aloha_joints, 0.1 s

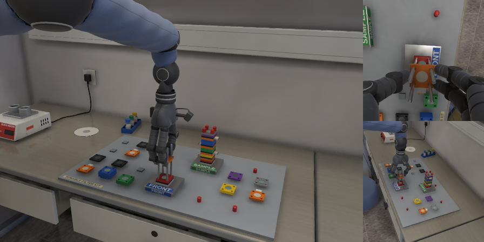R joints 123 72 -133 109 -77 6 -80, 625 -584 125, -1 0 -100, -91 -41 1, 40, tips 0 -34 176, 15 28 178, -15 28 178. Torso joints 673. Base. Camera 77 -1228 552, 65 68 -34, 73 -68 2
[2.151, 1.255, -2.326, 1.901, -1.341, 0.097, -1.400, 0.26, 0.000, -0.034, 0.176, 0.015, 0.028, 0.178, -0.015, 0.028, 0.178, 0.673, 0.000, 0.000, 0.000]

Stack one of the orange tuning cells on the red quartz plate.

[2.087, 1.258, -2.317, 1.894, -1.293, 0.063, -1.403, 0.17, 0.000, -0.030, 0.175, 0.015, 0.025, 0.177, -0.015, 0.025, 0.177, 0.672, 0.000, 0.000, 0.000]
